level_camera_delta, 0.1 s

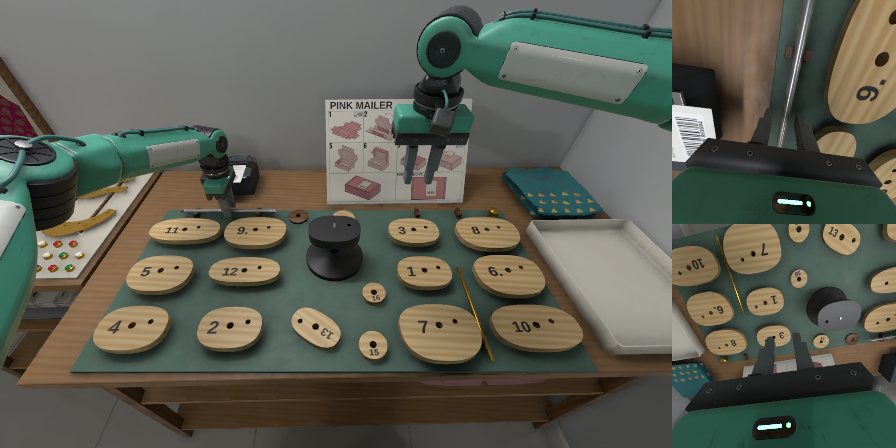R 147 306 439, 0 100 1, -100 0 -1, 26. L -307 561 643, 0 100 -1, 0 -1 -100, 32. Base. Head 0 44. Camera 1398, 0 70 72, 100 0 0

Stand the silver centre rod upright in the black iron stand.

R500500499 L500507500500500500500 B500500500 E501500
